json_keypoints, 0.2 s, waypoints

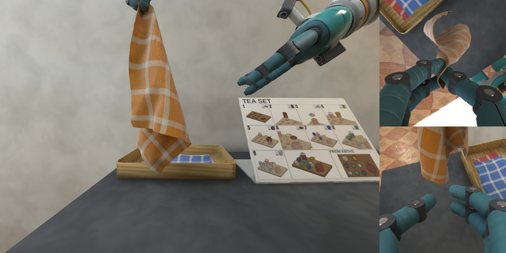R 427 -112 1062, 11 81 -58, 98 -18 -7, 16, tips 0 -17 145, 12 16 147, -12 16 147. L 456 90 1215, 0 0 -100, -66 -75 0, 0, tips 0 5 146, 12 -5 148, -12 -5 146. Base. Head 0 6. Camera 192 0 1004, 99 0 -10, 0 -100 0
{"right": {"points": [413.9, -208.6, 1131.6, 409.6, -108.3, 1063.6, 444.7, -114.8, 1061.1], "thumb": [0.0, -16.8, 145.4], "index": [11.5, 15.7, 146.5], "middle": [-11.5, 16.4, 146.9]}, "left": {"points": [455.6, 90.2, 1334.7, 449.3, 82.3, 1214.7, 462.6, 97.2, 1214.7], "thumb": [0.0, 4.7, 146.2], "index": [11.5, -4.7, 148.1], "middle": [-11.5, -5.1, 146.4]}, "base": [0.0, 0.0, 0.000], "head": [0.000, 0.100]}

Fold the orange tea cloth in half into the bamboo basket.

{"right": {"points": [407.7, -207.3, 1097.2, 404.6, -99.1, 1042.4, 439.7, -104.0, 1042.3], "thumb": [0.0, -16.7, 145.6], "index": [11.5, 16.3, 147.0], "middle": [-11.5, 16.3, 147.0]}, "left": {"points": [455.7, 90.4, 1334.8, 451.5, 81.3, 1214.8, 460.8, 99.0, 1214.8], "thumb": [0.0, -8.4, 139.8], "index": [11.5, 7.3, 142.3], "middle": [-11.5, 3.3, 142.4]}, "base": [0.0, -0.5, 0.001]}
